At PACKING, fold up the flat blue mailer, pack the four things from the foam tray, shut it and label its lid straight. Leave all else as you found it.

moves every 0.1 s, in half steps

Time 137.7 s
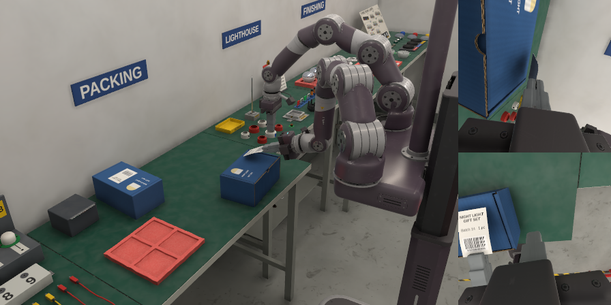C528 R531686639500600500549500587000e577583614 L523692611418535546470406517000e572605569

L497498495
hold
hold
hold
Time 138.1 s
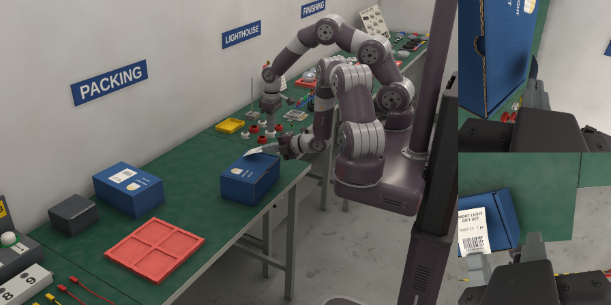C528 R531686639500600500549500587000e577583614 L522692611418535546470406517000e572605569

L500514498
L500528498
L503536496
L505534495
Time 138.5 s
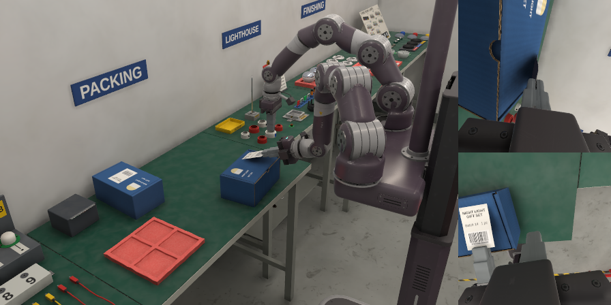C528 R531686639500600500549500587000e577583614 L522698611418535546470406517000e572610570

L505530495
L503520496
L503508496
L501502496
